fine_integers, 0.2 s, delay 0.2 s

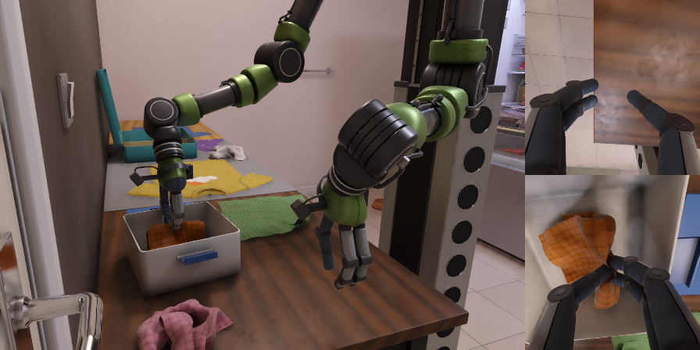R 561 -23 78, 0 -4 -100, 17 -99 4, 0, tips 0 -9 145, 12 4 146, -12 3 146. L 340 316 112, 0 0 -100, 2 -100 0, 36, tips 0 27 146, 12 -26 146, -12 -26 146. Base. Camera 627 792 425, -31 -91 -28, -95 32 1
56086,-2300,7818,30910,2591,2,0,0,-923,14471,1152,377,14629,-1151,258,14611,34018,31617,11203,-31399,-368,49,3602,0,2732,14551,1151,-2579,14648,-1152,-2580,14639,0,0,0

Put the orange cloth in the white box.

56452,-3778,3593,28125,2335,354,0,0,1884,12774,1151,-1744,13358,-1152,-1801,13411,34027,31616,11196,-31403,-368,54,3611,0,2758,14497,1151,-2563,14657,-1151,-2617,14647,-5,12,0
